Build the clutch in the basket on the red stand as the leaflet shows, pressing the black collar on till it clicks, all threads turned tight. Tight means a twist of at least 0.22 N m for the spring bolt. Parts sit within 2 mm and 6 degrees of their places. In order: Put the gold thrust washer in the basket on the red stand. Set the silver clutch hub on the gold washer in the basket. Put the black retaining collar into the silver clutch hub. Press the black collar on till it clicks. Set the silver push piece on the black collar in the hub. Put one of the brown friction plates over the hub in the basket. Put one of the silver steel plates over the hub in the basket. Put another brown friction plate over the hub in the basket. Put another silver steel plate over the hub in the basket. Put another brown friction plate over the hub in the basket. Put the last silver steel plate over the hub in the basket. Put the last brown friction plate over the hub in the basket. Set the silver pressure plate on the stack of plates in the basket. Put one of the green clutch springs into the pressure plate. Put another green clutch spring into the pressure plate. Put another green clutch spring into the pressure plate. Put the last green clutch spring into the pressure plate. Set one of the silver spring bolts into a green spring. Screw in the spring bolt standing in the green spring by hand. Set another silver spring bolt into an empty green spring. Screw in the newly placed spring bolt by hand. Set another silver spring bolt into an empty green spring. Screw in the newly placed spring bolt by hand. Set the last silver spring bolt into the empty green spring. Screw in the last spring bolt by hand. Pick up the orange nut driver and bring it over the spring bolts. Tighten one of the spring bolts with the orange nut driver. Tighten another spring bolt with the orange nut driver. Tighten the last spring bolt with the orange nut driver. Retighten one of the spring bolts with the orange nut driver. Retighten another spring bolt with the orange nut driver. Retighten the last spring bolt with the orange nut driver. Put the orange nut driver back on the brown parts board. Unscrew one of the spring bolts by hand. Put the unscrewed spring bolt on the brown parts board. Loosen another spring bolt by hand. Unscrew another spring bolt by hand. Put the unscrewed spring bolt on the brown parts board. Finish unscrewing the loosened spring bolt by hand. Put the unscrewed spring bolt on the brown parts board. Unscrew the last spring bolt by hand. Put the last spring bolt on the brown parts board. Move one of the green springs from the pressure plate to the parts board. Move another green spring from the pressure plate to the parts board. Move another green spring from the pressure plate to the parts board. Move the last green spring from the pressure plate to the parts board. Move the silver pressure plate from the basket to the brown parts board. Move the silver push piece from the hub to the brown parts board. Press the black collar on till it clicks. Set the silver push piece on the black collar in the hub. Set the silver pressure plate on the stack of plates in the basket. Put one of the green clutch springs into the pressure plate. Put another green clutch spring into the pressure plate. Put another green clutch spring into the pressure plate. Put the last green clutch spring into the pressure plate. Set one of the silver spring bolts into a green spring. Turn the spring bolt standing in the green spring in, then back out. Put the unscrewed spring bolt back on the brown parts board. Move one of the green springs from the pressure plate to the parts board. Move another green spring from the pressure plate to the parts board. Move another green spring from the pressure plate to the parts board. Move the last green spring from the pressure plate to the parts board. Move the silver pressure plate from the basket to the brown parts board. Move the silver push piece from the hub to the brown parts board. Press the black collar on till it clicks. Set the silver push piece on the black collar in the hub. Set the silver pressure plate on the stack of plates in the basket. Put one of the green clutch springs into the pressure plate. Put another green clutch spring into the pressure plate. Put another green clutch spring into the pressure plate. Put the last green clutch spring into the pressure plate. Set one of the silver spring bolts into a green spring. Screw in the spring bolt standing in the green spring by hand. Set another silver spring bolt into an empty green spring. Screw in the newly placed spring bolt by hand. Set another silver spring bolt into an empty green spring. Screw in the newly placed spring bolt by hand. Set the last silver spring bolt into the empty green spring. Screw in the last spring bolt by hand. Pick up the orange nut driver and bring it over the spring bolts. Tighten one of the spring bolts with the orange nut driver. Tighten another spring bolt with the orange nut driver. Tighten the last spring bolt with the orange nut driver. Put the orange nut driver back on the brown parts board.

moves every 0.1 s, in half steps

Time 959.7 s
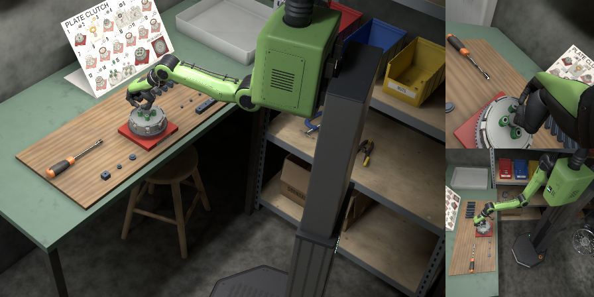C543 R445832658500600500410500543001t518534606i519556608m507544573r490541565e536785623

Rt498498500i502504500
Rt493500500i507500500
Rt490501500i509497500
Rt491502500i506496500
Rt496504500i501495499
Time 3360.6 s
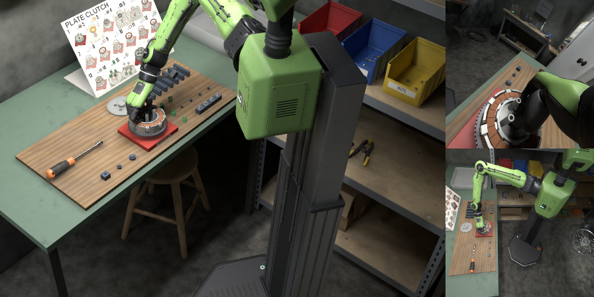C543 R447841652504600493440497420004t517533604i518561608m506543574r490540566e494734691

R500500502498504500500t499498500
hold
R500500500498502498500
R500498500498502498500
R500500500498504498500
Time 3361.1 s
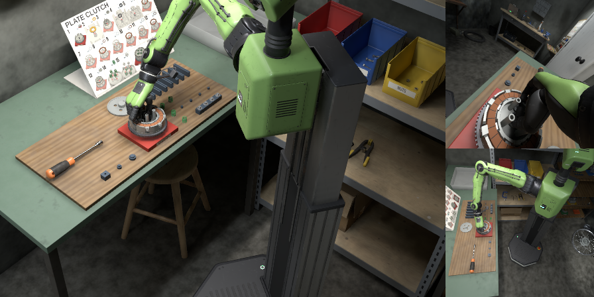C543 R447841652505600492438496422006t517531604i518561608m506543574r490540566e495734691

hold
hold
R500500502500502500500t500499501
hold
hold
Rt501499500
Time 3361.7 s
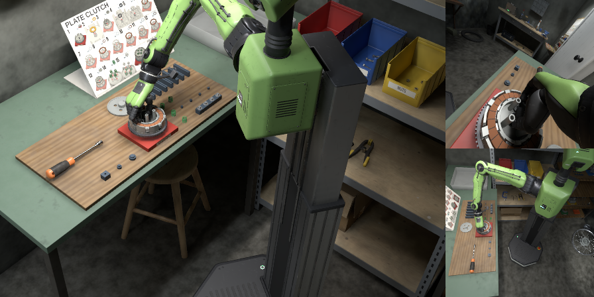C543 R447841652505600491436496423007t517530605i518561608m506544574r490540566e496734691

Rm499500500
Rt501500500
Rt500502501
Rt500503501
Rt500502500m500500501
Rt500501501
R500500500
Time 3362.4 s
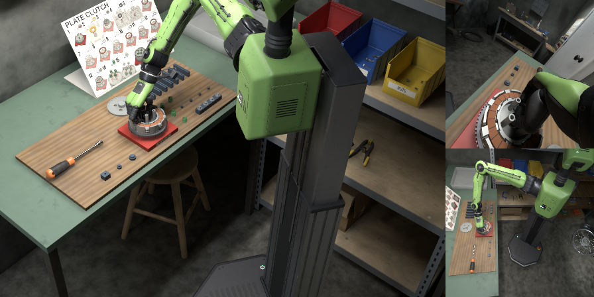C543 R447841652505600491436496423005t518533606i518561608m506544574r490540566e496734691

R500500500502500502500
R500502500m500499500
R502502500500498502500m501499500
R500502500500498502500
R500502502502500502500
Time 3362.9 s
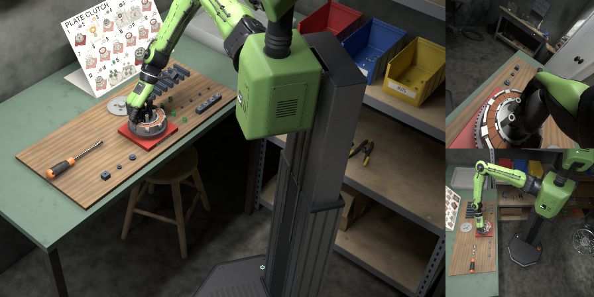C543 R447841652503600493437497422004t518533607i518561608m507543574r490540566e496734692

R500502502502500502500
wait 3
Rt499500499m499500501
hold
hold
Rt500504500i501495500
hold
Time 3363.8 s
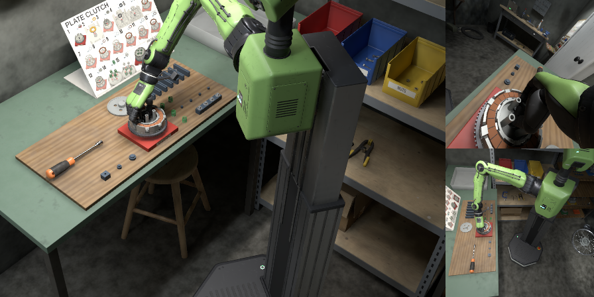C543 R447841652502600494437497422003t518534606i518560608m506544574r490540566e496734692

Ri501495500
Ri500495500
Rt500501501i500495500
Rt500502500m501500500
Rt500503500
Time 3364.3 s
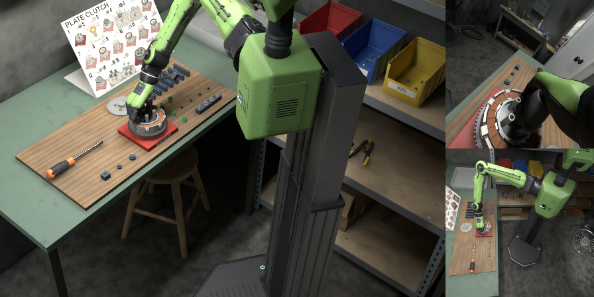C543 R447841652502600494437497422000t518537607i519553608m506544575r490540566e496734692

Rt500500499i500499499
Rt500503498i501496498m500500498r500500498
Rt500503497i501496497m499500497r500500497
R502500500t500504498i501495498
Rm500500497r500500497
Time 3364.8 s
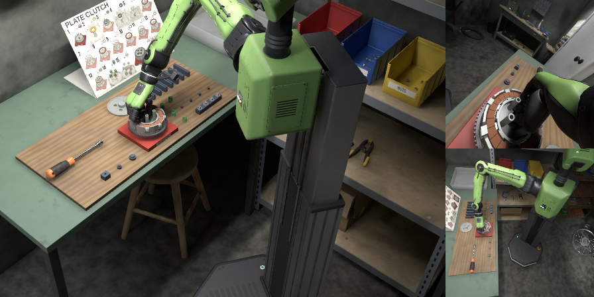C543 R447841652502600494437497422000t518537606i519553608m506544572r490540564e496734692

Rm500500497r500500497
Rm500500497
Rm500500497r500500497
hold
Rm500500497r500501498
hold
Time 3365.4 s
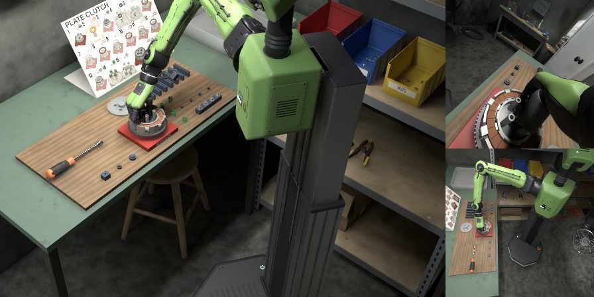C543 R447841652503600494437497422000t518537607i519552608m506546568r490541559e496734692

hold
R502500502498500500500m500500498r500501499
hold
R500498502498500498500
R500498502498500498500
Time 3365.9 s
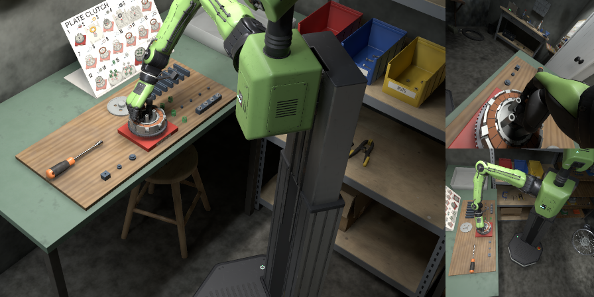C543 R447841652503600493437497422000t518537607i519552608m506546566r490542557e496734692

R500498502498500498500m500499499r500501500
R500498502498500498500
R500496502498500496500
R500496502498500496500t500503498i500497498m500499500
R500496502498500498500i500498498m500499501r500499501
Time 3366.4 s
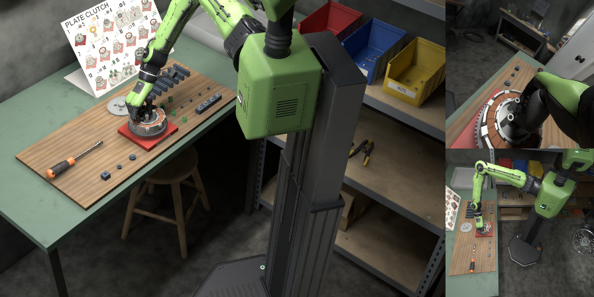C543 R447840652506599491437497422000t518537607i519552608m506545565r490543557e495734691

R500496502498500498500m500499502r500499502
R500496500496498498500t501504498i501497498
R500496500i501496498
R498496500498498496500m500500499r500500499
Rt500503498i500497498m500500499r500500499
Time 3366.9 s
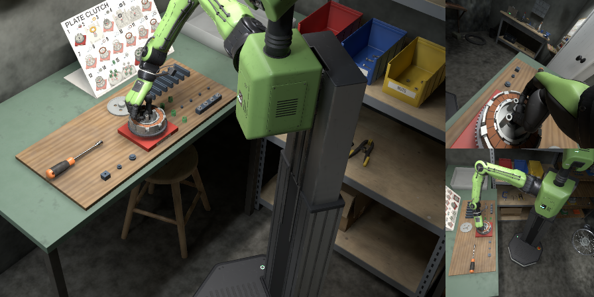C543 R447839652508599489438496422000t518537607i519552608m506544566r490542559e494733691

R500496500498498496500m500500501r500500501
R500494500496498496500
R500492502496498496500t500503499
R500494500498498496500
R500494500498498496500
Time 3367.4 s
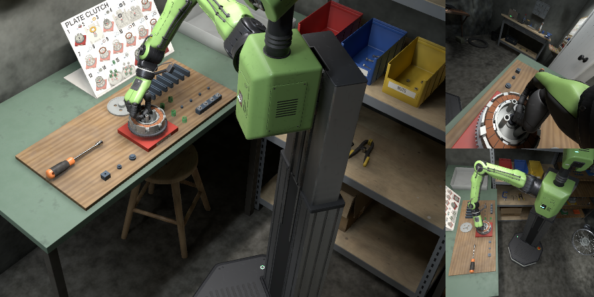C543 R447838652511598487439496421000t518537607i519553608m506544567r490542560e492732690

R500494500498498496500
R500494500498496496500
R500492500
R500492500498498496500
R500492500496498496500
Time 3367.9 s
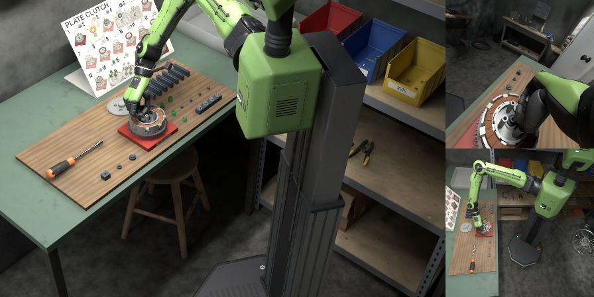C543 R447836652515598485441497419000t518537607i519553608m506544567r490542560e491731689

R500490500496496494500
R498488500496494494500
R498486500496494492500
R500486500496494492500
R500484500496494494500
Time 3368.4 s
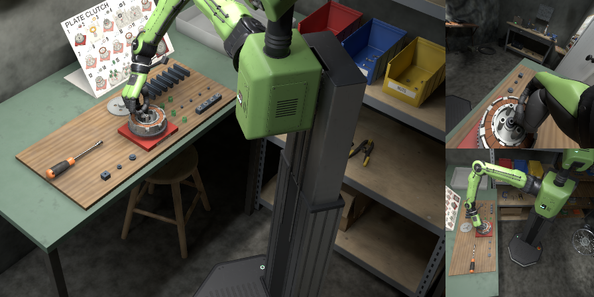C543 R447833652521596482445497417000t518537607i519553608m506544567r490542560e488729688

R500484500496494494500
R498484500496494494500
R500484500496494492500
R500484498496494494500
R500486498498494494500
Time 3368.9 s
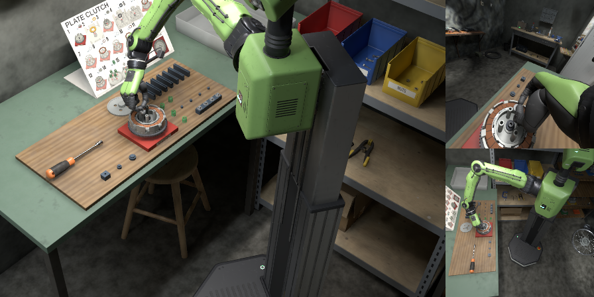C543 R447829652527594480449496414000t518537607i519553608m506544567r490542560e485727686

hold
R500496500
hold
hold
hold
R498498496496502504500
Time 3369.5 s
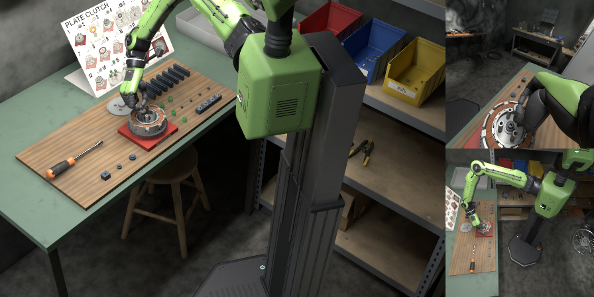C543 R447828652528594480450496414000t518537607i519553608m506544567r490542560e484727686

R494496492494506508500
R489494487491510513500
R485492481489512517500
R483492477487514519500
R481492475487516519500
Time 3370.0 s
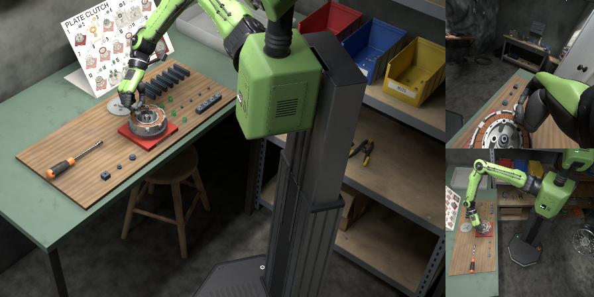C543 R443826647513594469443482420000t518537607i519553608m506544567r490542560e492731690

R479492475489516521500
R478494473489516521500
R478494473491518521500
R476496471491518519500
R476496471493518518500
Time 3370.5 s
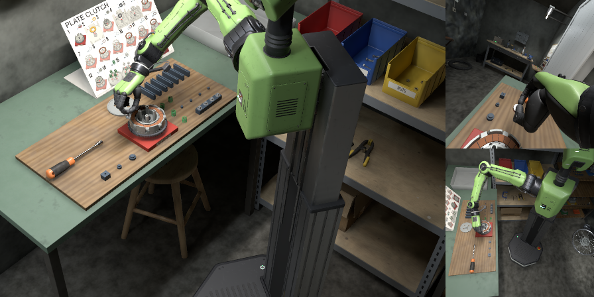C543 R436825640492592461436465431000t518537607i519553608m506544567r490542560e503740694

R476500471495520518500
R476500473497522516500
R478504473497524514500
R481504475497526512500
R483506477499526510500t499503498m500500501
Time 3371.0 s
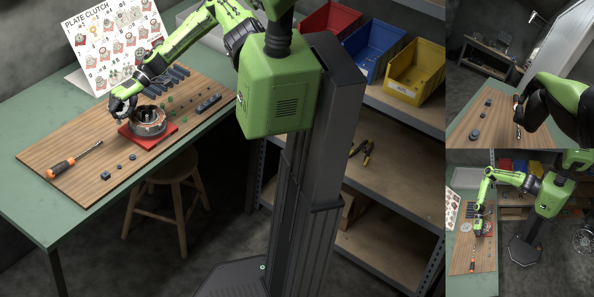C543 R430825634473588462428455447000t518537607i519553608m506544567r490542560e512753694

R485508481498526508500
R485508483496526506500
R485510483496526504500
R487510483496526504500
R487510485496528502500
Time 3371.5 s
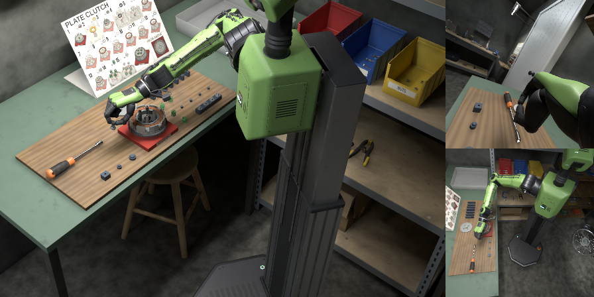C543 R426827630460586468420450466000t517537606i519553608m506544568r490542560e520768689

R489510487496528500500
R489512487496526498500
R489514487496526496500
R489514487496526494500
R489514487496526494500
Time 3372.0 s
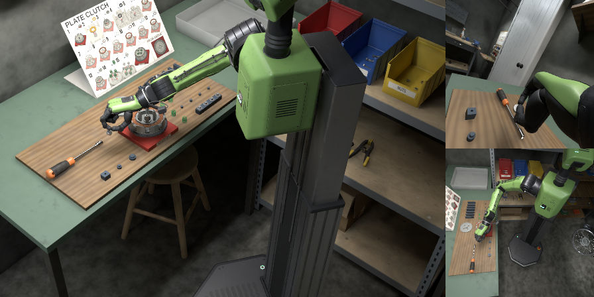C543 R423831627456586475413452488000t517537606i519553608m506544568r490542560e526784680

R489516487496526492500
R491518486497526490500
R491518488497524488500
R489520491499524486500
R490522493499522486500
